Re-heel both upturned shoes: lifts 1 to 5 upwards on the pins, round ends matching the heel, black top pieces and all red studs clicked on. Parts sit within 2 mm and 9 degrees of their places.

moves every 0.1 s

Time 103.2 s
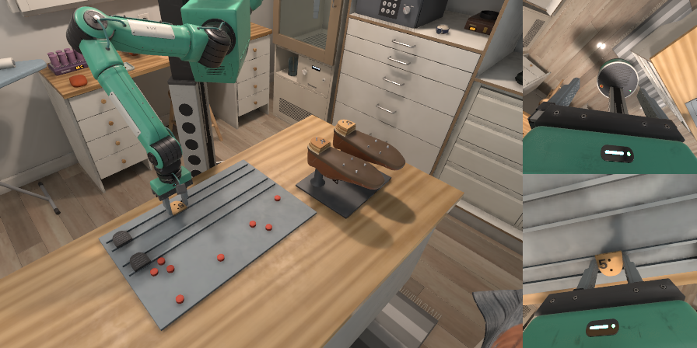C542 R433694434499600500425499434047e388577479 L559609638500600500488500401110e547572724

R502492499
R505482500e489488519
R518475505
R533472511
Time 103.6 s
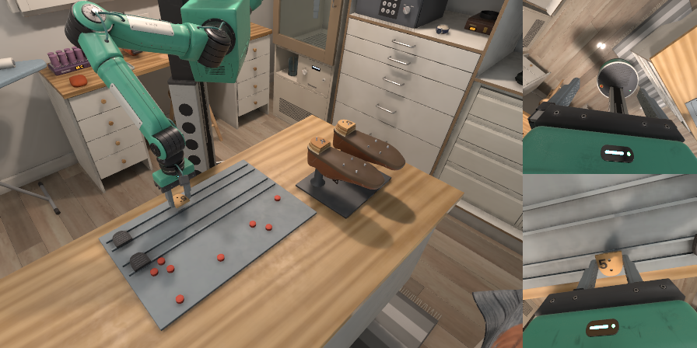C542 R438686435499600500425499434047e388574481 L559609638500600500488500401110e547572724

R544473515
R549476516e506485503
R550480517501499499500
R551481517
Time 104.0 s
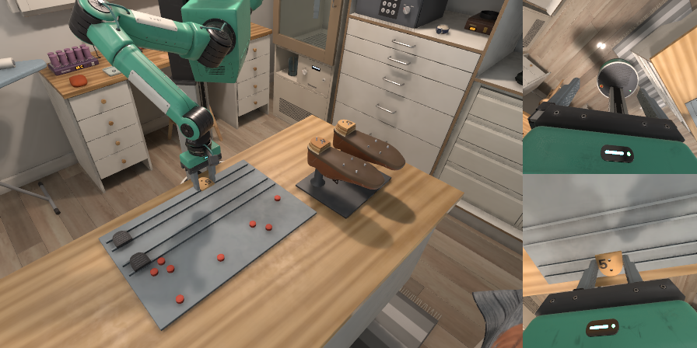C542 R458675442499600500426500433047e393569478 L559609638500600500488500401110e547572724

R551482517
R553481517e514498490
R553481517e513501489
R552481517500499500500e515502487
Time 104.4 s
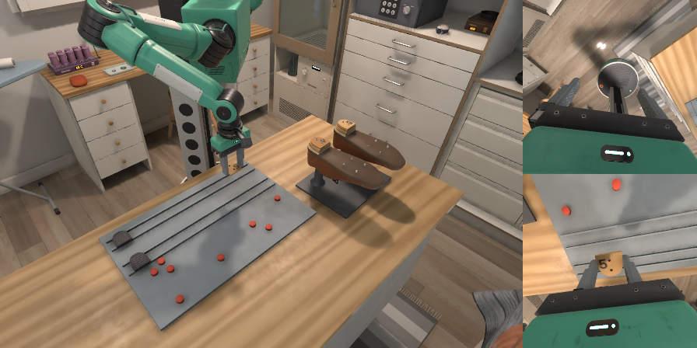C542 R479667450499600500426500433047e402569470 L559609638500600500488500401110e547572724

R551482518e518503485
R552481517e521507483
R551482517e523510482
R552481517e526514480
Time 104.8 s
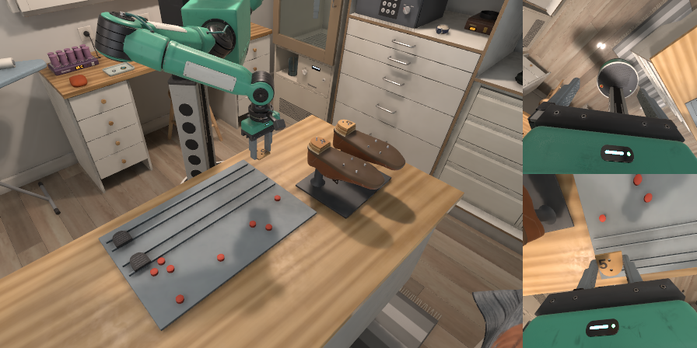C542 R501658457499600500426499433047e414574460 L559609638500600500488500401110e547572724

R552481517e530519478
R552482517501499500500e535526477
R553482517e540534476
R552482518e545544477
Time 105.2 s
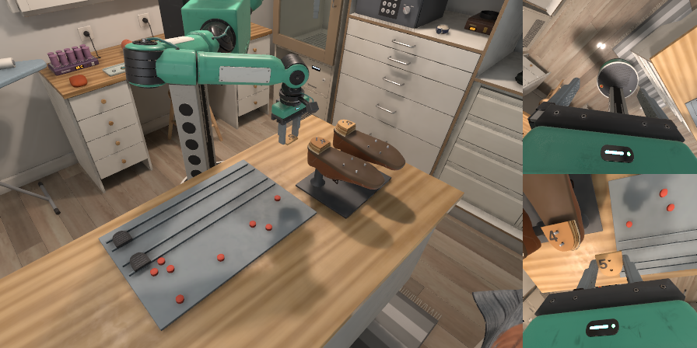C542 R522650465499600501427500432047e431587448 L559609638500600500488500401110e547572724

R550482517e553555480
R546484515
R537489511
R525494507
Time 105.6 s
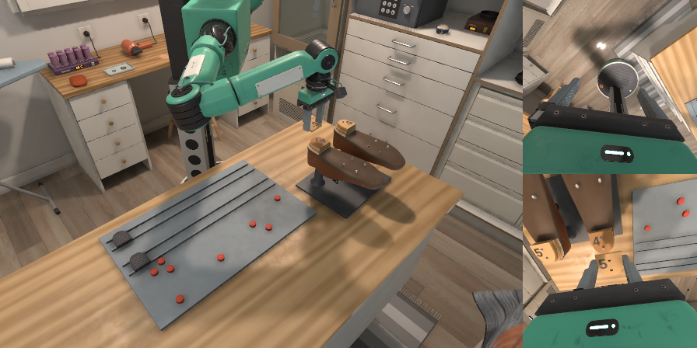C542 R539643471499600501427500432047e454613442 L559609638500600500488500401110e547572724

R513500503
R505504500
R501505499500499500500
hold
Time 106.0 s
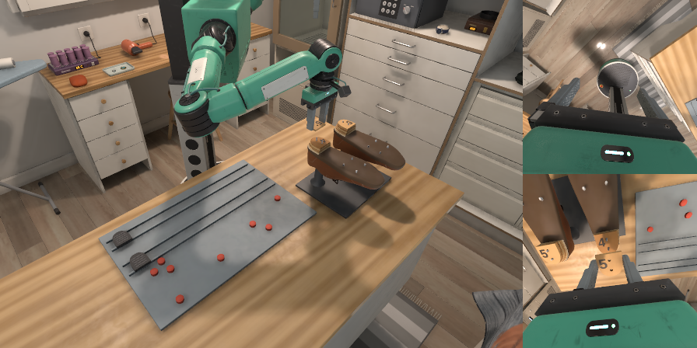C542 R541644471499600501427500432047e459618442 L559609638500600500488500401110e547572724

hold
hold
hold
R505508495
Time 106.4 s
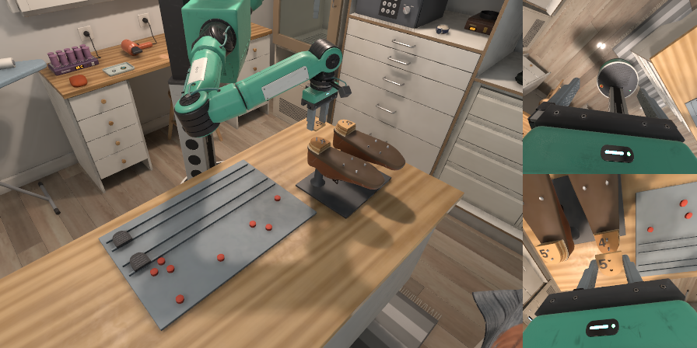C542 R541644471499600501427500431047e459618442 L559609638500600500488500401110e547572724

R510514491
R512518489500500500500
R511517490
R507516493
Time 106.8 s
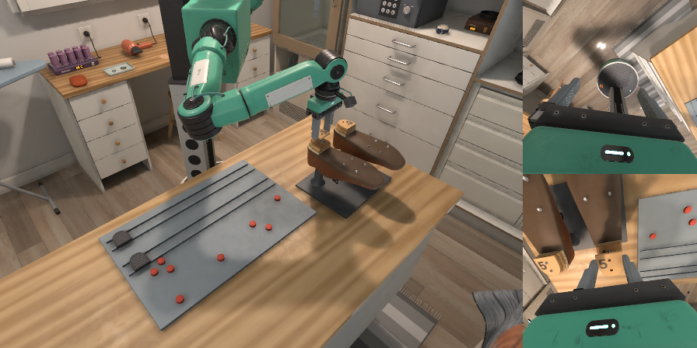C542 R545650468499600501427500431047e460621442 L559609638500600500488500401110e547572724

R504514496
R502511498
R502509498
R501510498
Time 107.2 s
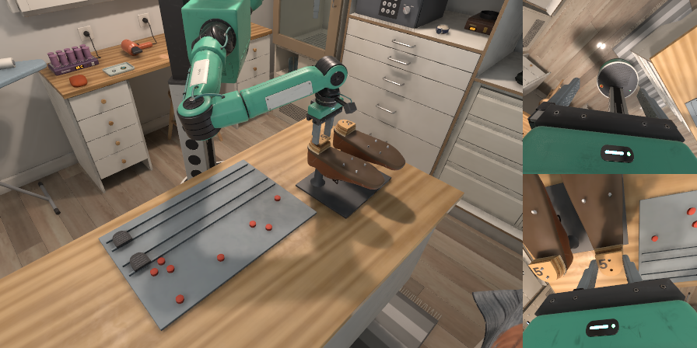C542 R545654467500600500427500431047e460621442 L559609638500600500488500401110e547572724

R501511499
R501508499
hold
hold
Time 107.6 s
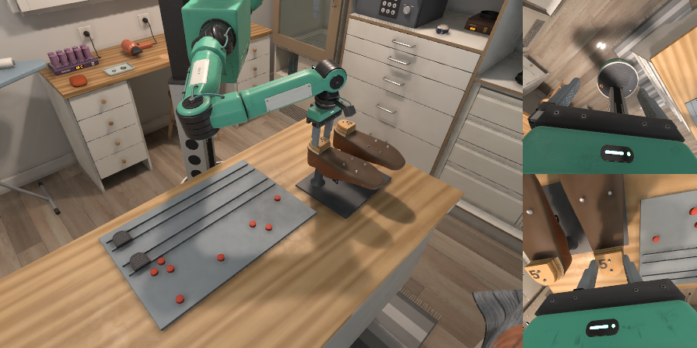C542 R545656467500600500427500431047e459621442 L559609638500600500488500401110e547572724

R501502499500500500510
hold
hold
R502502498
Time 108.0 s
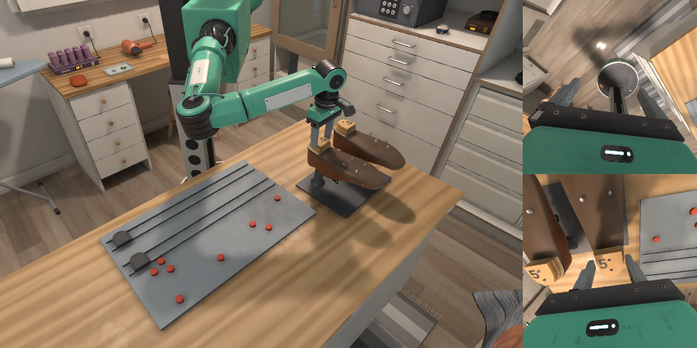C542 R545656467500600500427500431057e459620442 L559609638500600500488500401110e547572724

R501497498
R501489498
R492483493500500500504
R478484484
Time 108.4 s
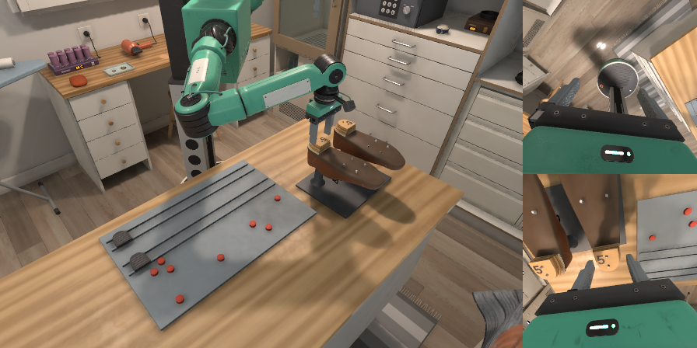C542 R543651466500600500427500431061e458619442 L559609638500600500488500401110e547572724

R465489476
R458496471e439421511
R456503470e442426520
R456508468501501500500e446438525
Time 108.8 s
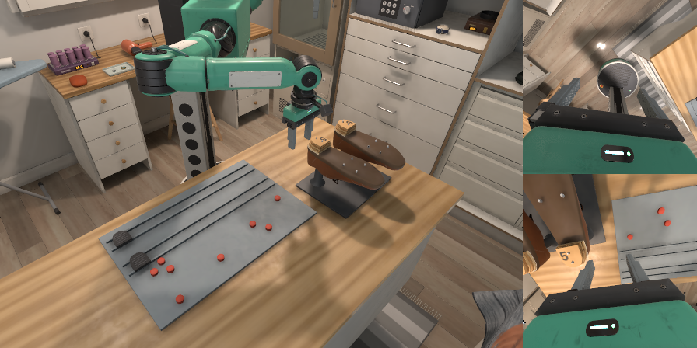C542 R525649454500600500427500432061e437591446 L559609638500600500488500401110e547571724

R456511469e453452526
R456512469e456463526
R456514469e459470526
R457514469e463477525
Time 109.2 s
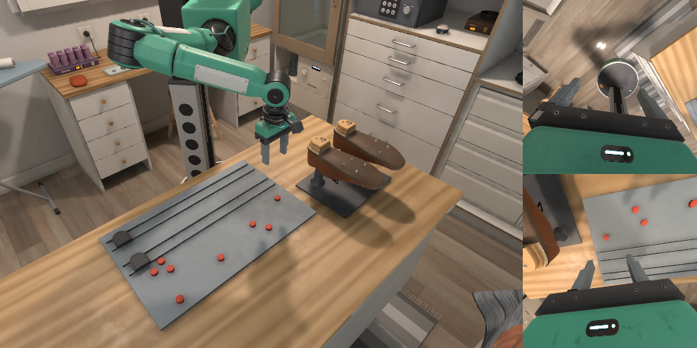C542 R506654442500600501427500432061e421577455 L559609638500600500488500401110e547571724

R456514469
R456515469
R456516469499501500500
R456515469
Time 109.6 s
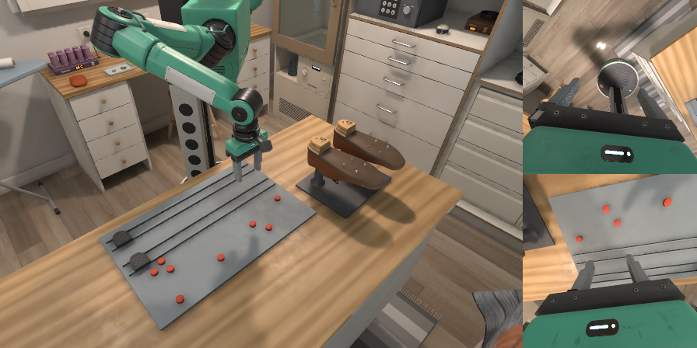C542 R487659430500600500426500433061e411572462 L559609638500600500488500401110e547572724

R456515469
R456515469e475496519
R456515469e477499517
R456515469500501501500e479499516
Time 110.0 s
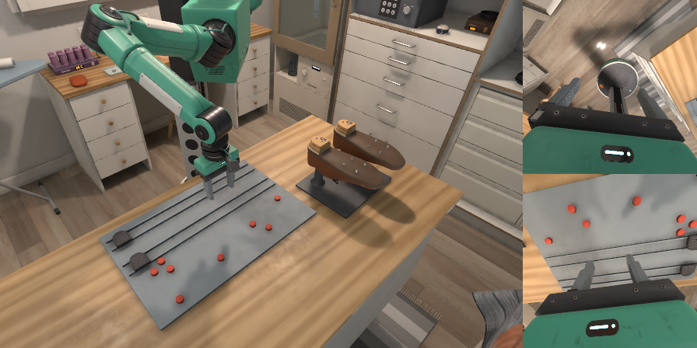C542 R468665418500600500426500433061e404572467 L559609638500600500488500401110e547572724

R456515469e481501514
R457515470
R456516469
R455516469
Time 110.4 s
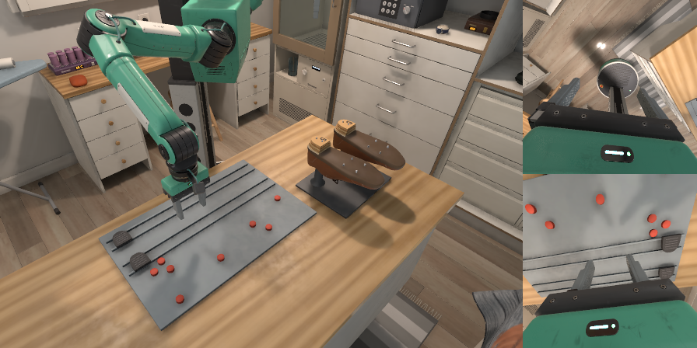C542 R449671406500600500426500433061e400575468 L559609638500600500488500401110e547572724

R456515469
R456515469e485510508
R457516470500501500500e486513506
R456518470e488515504
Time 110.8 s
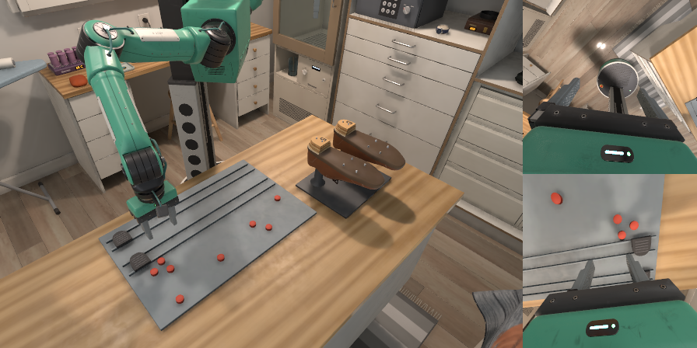C542 R430676395500600500425500434061e397582468 L559609638500600500488500401110e547572724

R459521472
R463524474
R473525480
R485523488
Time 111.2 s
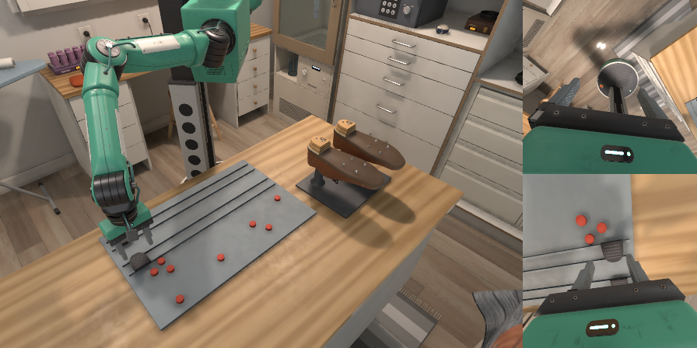C542 R416685386500600500425500434061e398591465 L559609638500600500488500401110e547572724

R496517495
R499509498
hold
R501502499
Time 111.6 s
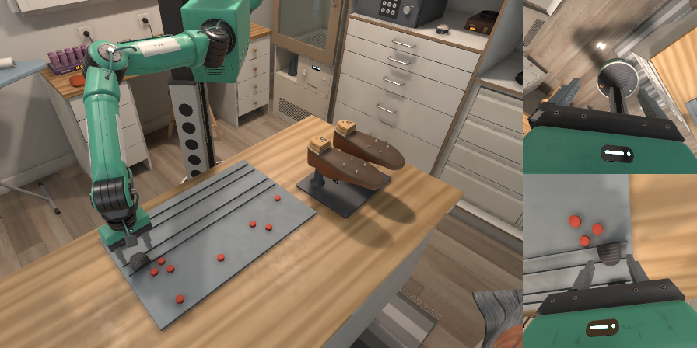C542 R415688386500600500425500434061e398593463 L559609638500600500488500401110e547572724

hold
hold
R500509498
R500515498500500501500
R500517498
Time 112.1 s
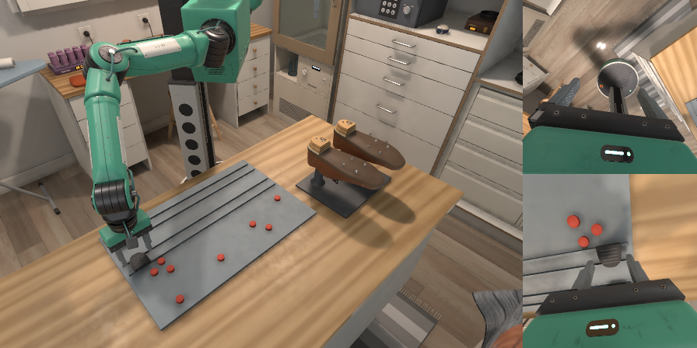C542 R415690385499600500425499434061e399594463 L559609638500600500488500401110e547572724

R500515498
hold
hold
hold
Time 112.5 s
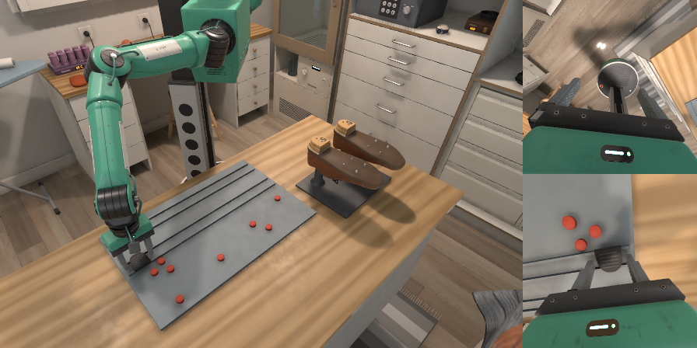C542 R415693385499600500425499434061e400596462 L559609638500600500488500401110e547572724

R500503498500500500475
hold
hold
R501503499
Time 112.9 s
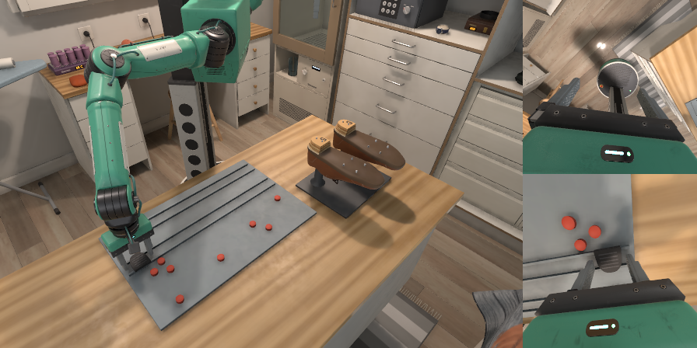C542 R415694385499600500425499434061e400596462 L559609638500600500488500401110e547572724

hold
hold
hold
hold
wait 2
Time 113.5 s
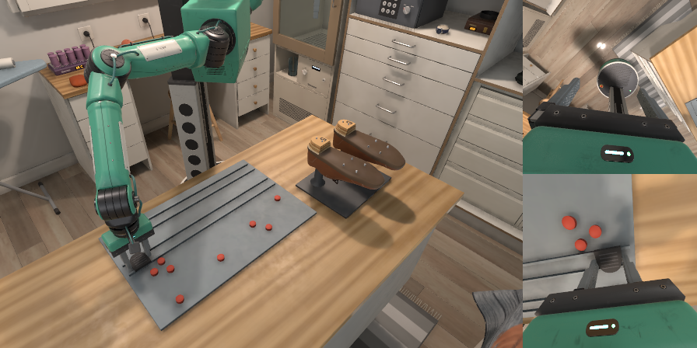C542 R415694385499600500425499434046e400596462 L559609638500600500488500401110e547572724

R501493499
R505484501e486485514
R516477511
R528475521
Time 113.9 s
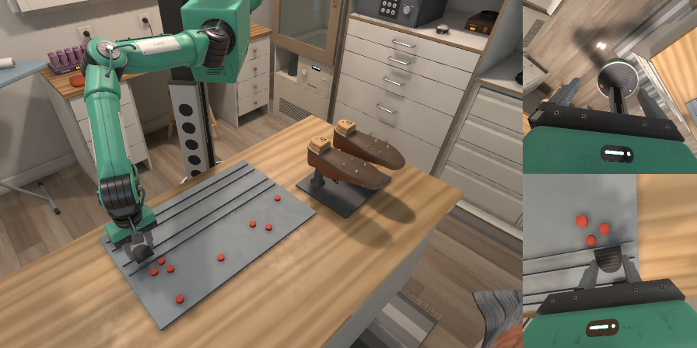C542 R419686389499600499425499434046e398592464 L559609638500600500488500401110e547572724

R537477527
R542481530
R544486531e492475516
R544487532e493478515
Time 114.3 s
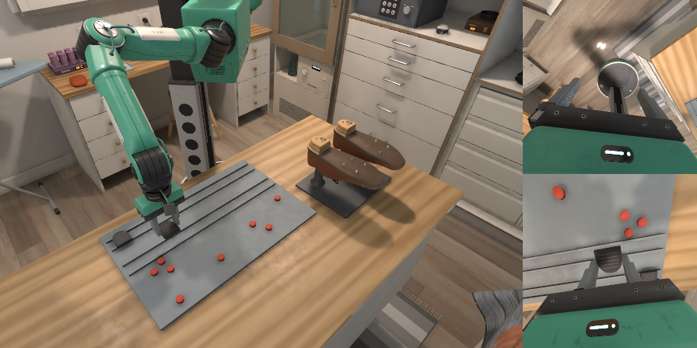C542 R437678402499600499425498434046e397581468 L559609638500600500488500401110e547572724

R544487532e495478514
R545487533e497479512
R545487533501499500500
R544487532
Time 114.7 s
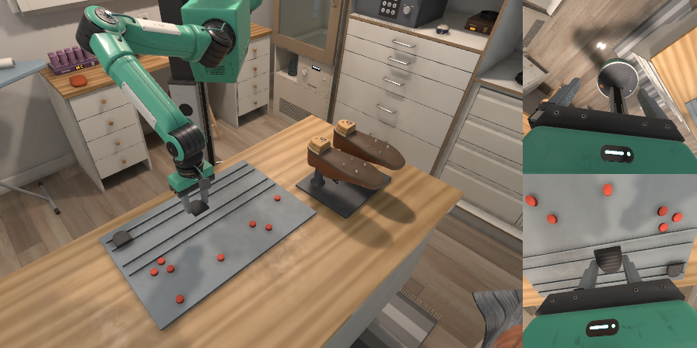C542 R455672416498600500426499433046e400574469 L559609638500600500488500401110e547572724

R544488532
R545488532
R544487532e502490504
R544487532e503493502
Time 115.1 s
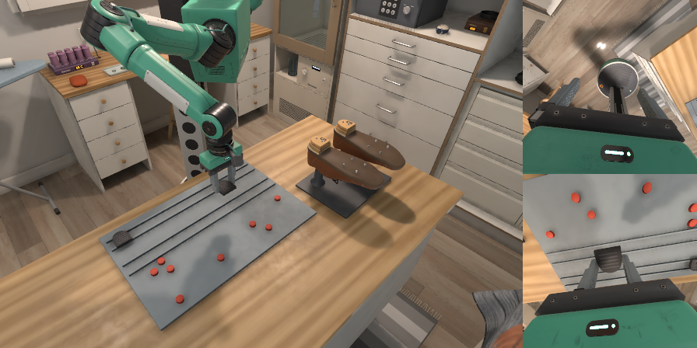C542 R474665430499600500426499433046e404570468 L559609638500600500488500401110e547572724

R544487532e505493500
R545487532e508495497
R545487532
R545488532500499499500
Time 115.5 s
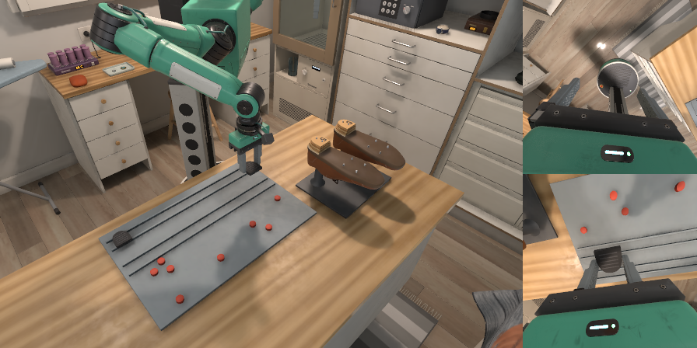C542 R492659443499600500426499433046e411570463 L559609638500600500488500401110e547572724

R544488532
R545487533
R545486532501500500500e522514484
R545487532
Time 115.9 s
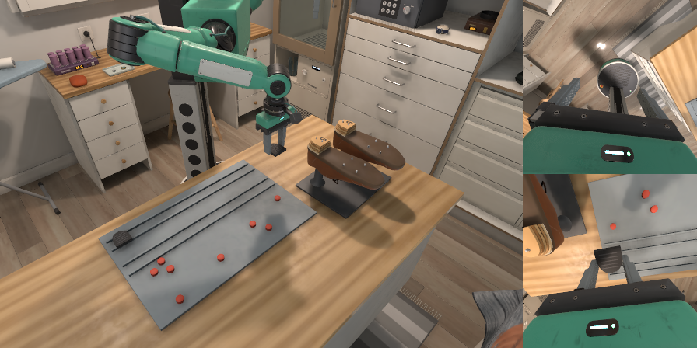C542 R511653457499600500426499433046e422575455 L559609638500600500488500401110e547572724

R545487532
R544488532
R542489530500499500500
R539490527
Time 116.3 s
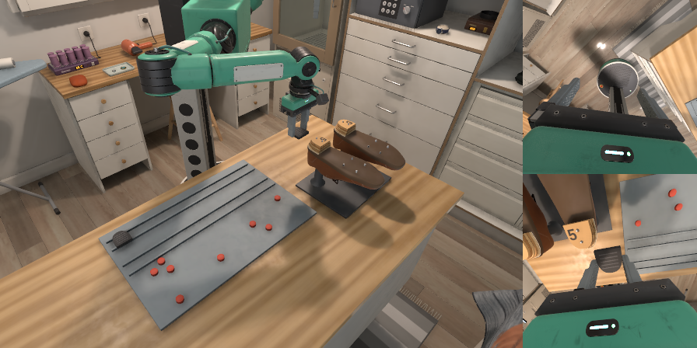C542 R529647471499600500427499432046e439591445 L559609638500600500488500401110e547572724

R535492524
R532494522501500499500e555578495
R531495521e558561504
R534494524e560543508
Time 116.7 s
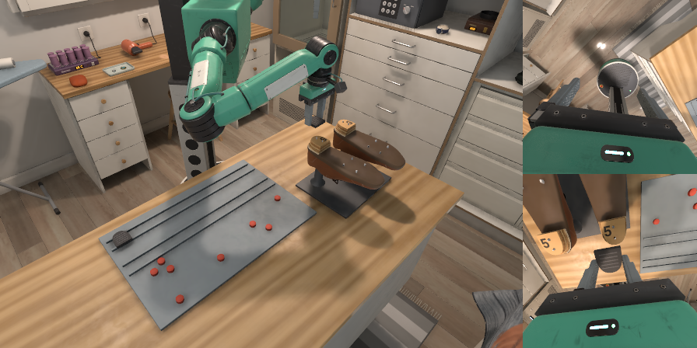C542 R542644480500600501427500432046e461622442 L559608638500600500487500401110e547571724

R537495527e559520510
R540496529e557503511
R541498529e553496512
R538501527e547496513
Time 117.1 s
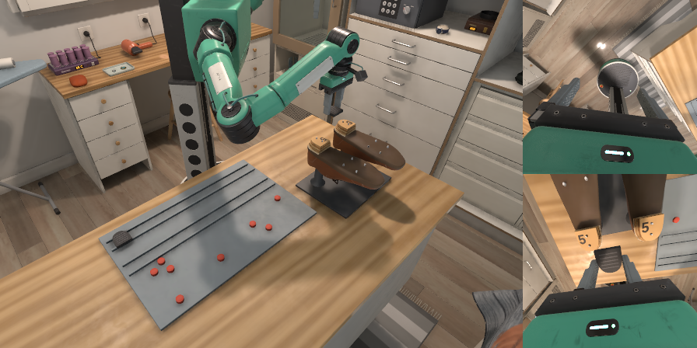C542 R558642492499600500427500432046e485627446 L559609638500600500488500401110e547572724

R529503521e535494511
R519504513e522491507
R509505505e509490502
R503505500e504494501
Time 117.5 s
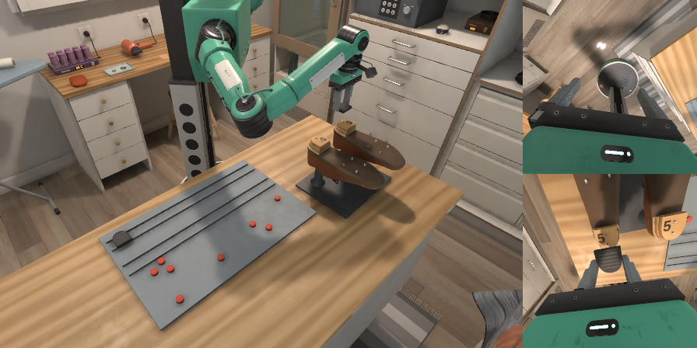C542 R565643498500600500427500432046e494624449 L559609638500600500488500401110e547571724

R501504498e501497500
hold
hold
hold
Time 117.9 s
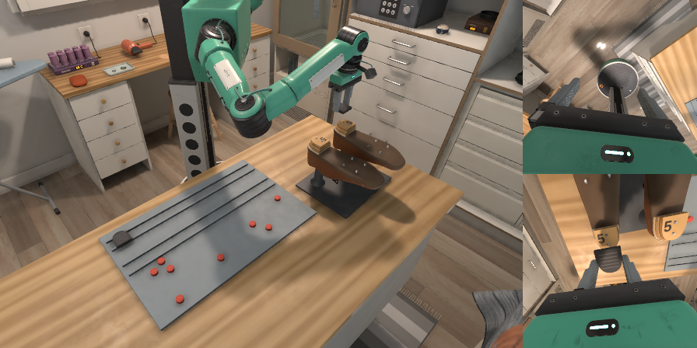C542 R565643497500600500427500432046e493624449 L559609638500600500488500401110e547571724

R506508494e502494500
R510515490e500492499
R512518488e500491499
R511517490e500490499
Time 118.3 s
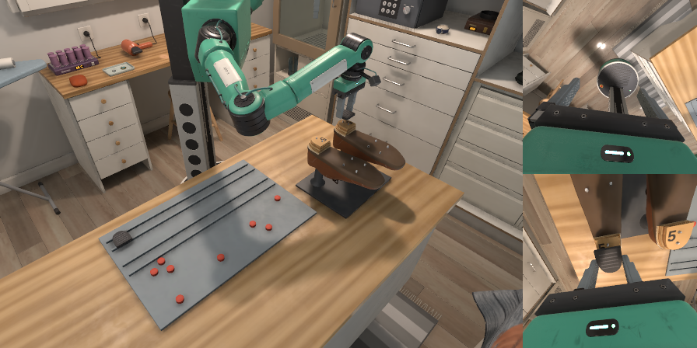C542 R568648494499600500427500432046e492622448 L559609638500600500488500401110e547571724

R507516493
R504514497
R502512498
R502510498
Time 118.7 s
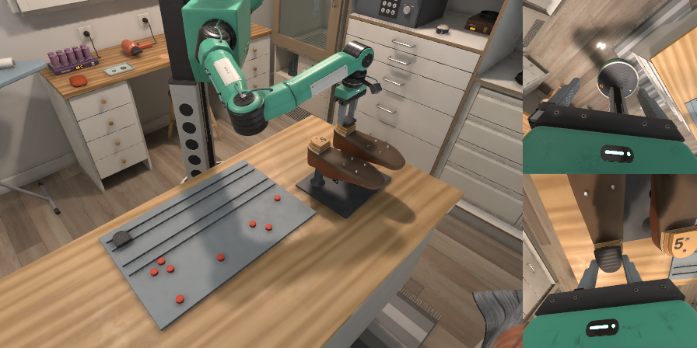C542 R569653493500600500427500432046e491621448 L559609638500600500488500401110e547572724

R501511498500500501500
R501513499
R502515499
R502519499
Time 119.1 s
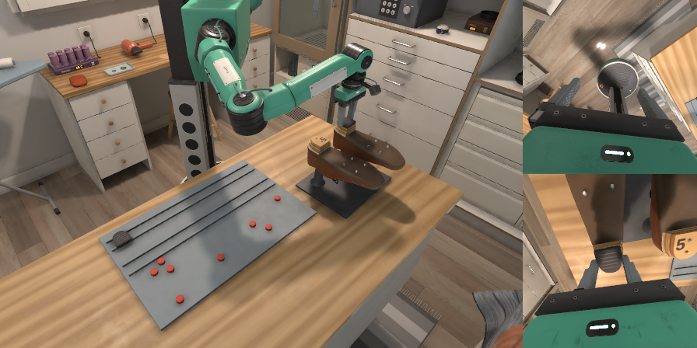C542 R569654493500600499427500432046e491622448 L559609639500600499488499401110e547571724

hold
R502518498
hold
hold
R502511498
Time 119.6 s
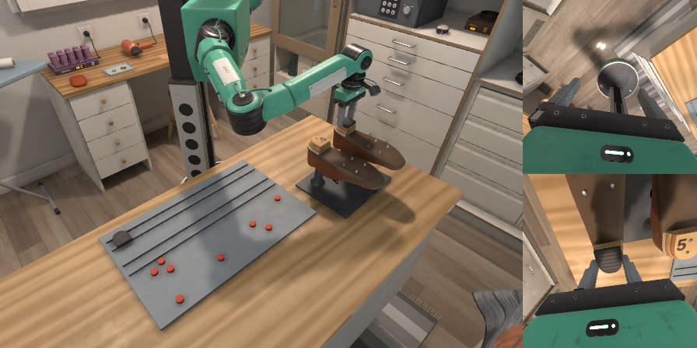C542 R569655493500600500427500432046e491622448 L559609639500600499488499401110e547572724

R502505498
R502502499
R502500499
hold
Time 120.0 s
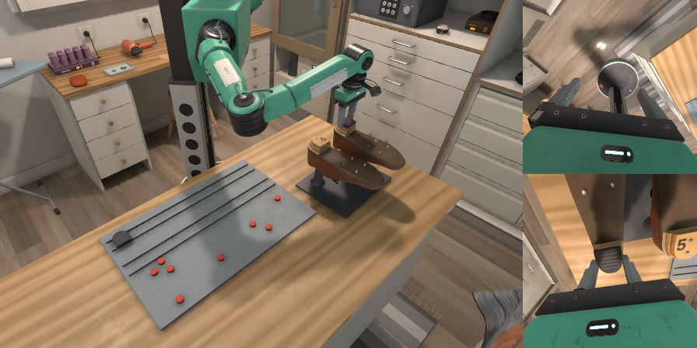C542 R569655493499600501427500432046e491622448 L559609638500600500488500401110e547572724

hold
R502500498500499500511
hold
R501501499500500500500
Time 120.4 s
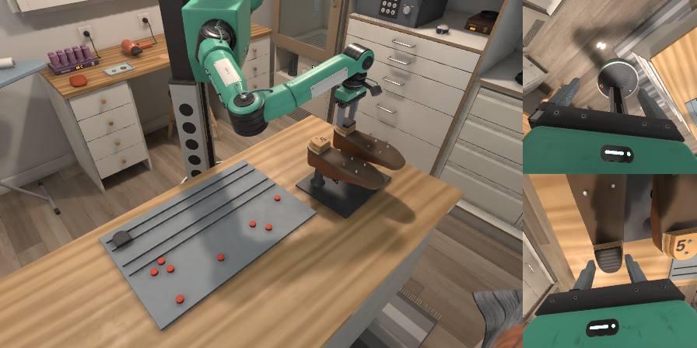C542 R569654493499600501427500431057e491622448 L559609638500600500488500401110e547571724

hold
R501501499
R501493498
R497485497500500500505
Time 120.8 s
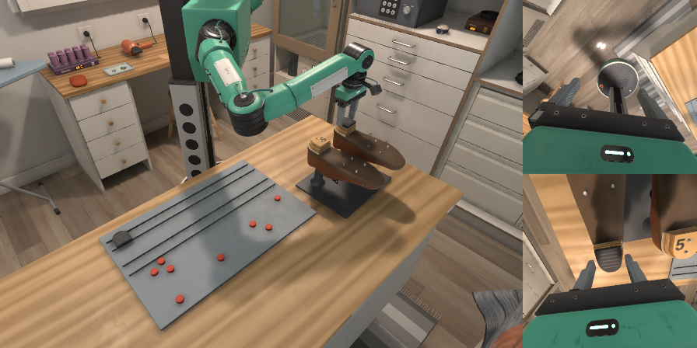C542 R569653493499600501427500432057e491621448 L559609638500600500488500401110e547571724

R483483490
R468486481
R457493475
R453501473
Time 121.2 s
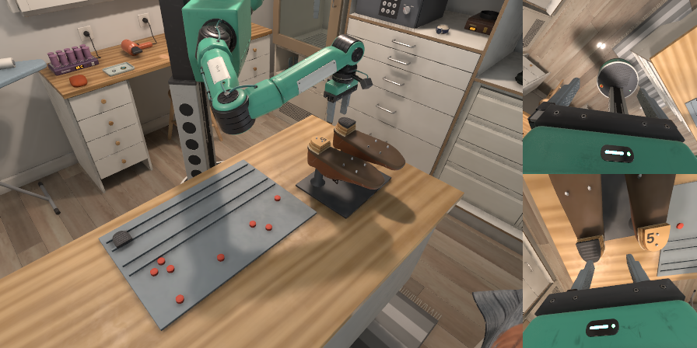C542 R557646487500600500427500432062e479617444 L559609638500600500488500401110e547571724

R452507473
R453509473
R453511473
R453512473
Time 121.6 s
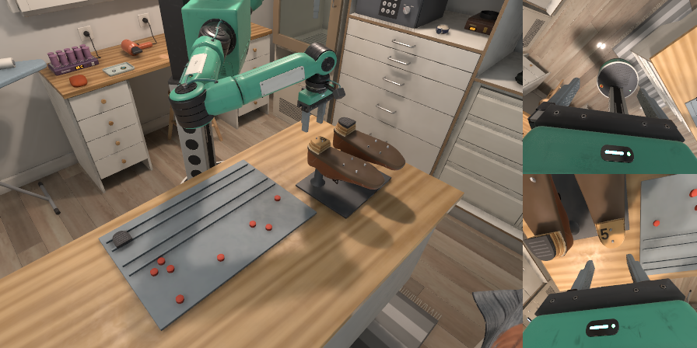C542 R537649476500600500427500432062e453610442 L559609638500600500488500401110e547572724

R452512473
R452512472500501501500e435475514
R453513473e438479518
R454513473e440477523
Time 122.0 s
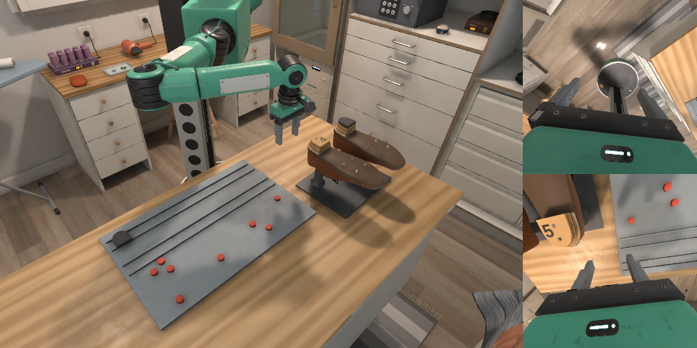C542 R516653466499600500427500432062e427600447 L559608638500600500488500401110e547571724

R453514473e441479527
R452513473
R452513473
R452513472
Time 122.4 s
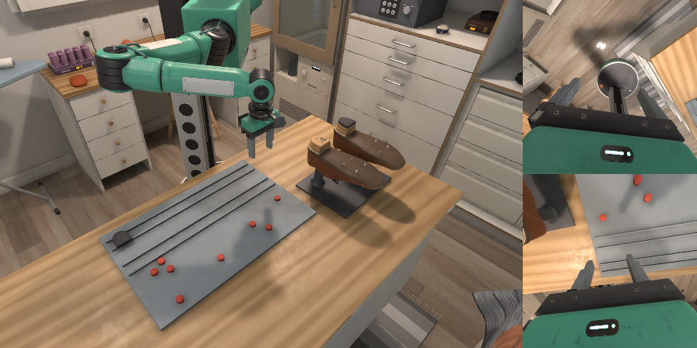C542 R496658455499600500426500432062e406592458 L559609638500600500488500401110e547572724

R452513472e453488536
R453513473e457492536
R453513473e461494536
R453513472500501500500e464494536
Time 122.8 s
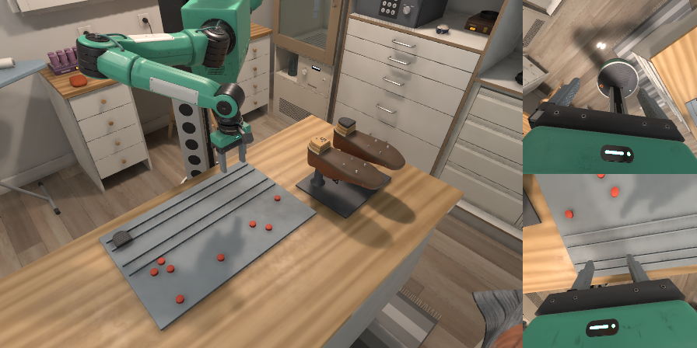C542 R475663445499600500426500432062e392589470 L559609638500600500488500401110e547572724

R453513473e469496534
R452513473e470497534
R453513473e473499532
R452513472e476501530
